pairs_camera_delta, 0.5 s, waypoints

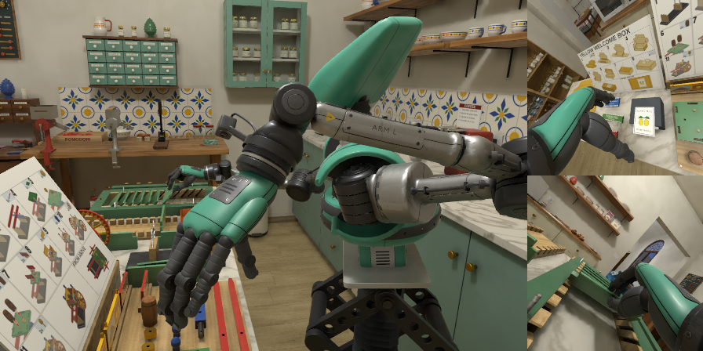R -360 50 1488, -71 69 11, -68 -64 -35, 2, tips 15 39 124, 24 56 125, 7 56 125, -10 43 56, -22 42 51. L -58 128 434, -3 97 26, 72 -16 68, 96, tips 15 12 123, 21 -106 124, 4 -106 125, -13 -107 122, -28 -104 102. Base. Camera 1366, 2 -97 -25

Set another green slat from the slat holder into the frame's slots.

R: position x=-8 y=+9 z=+5 rotation rx=-3.5 ry=-1.1 rz=-0.6 grip=-2 thumb thumb_x=+1 thumb_y=+12 thumb_z=-4 index index_x=-2 index_y=-5 index_z=-2 middle middle_x=-1 middle_y=-5 middle_z=-3 ring ring_x=+0 ring_y=+0 ring_z=+0 little little_x=+1 little_y=+0 little_z=+0 | L: position x=+0 y=+0 z=+0 | base forward=+0 left=+0 turn_left=+0.0
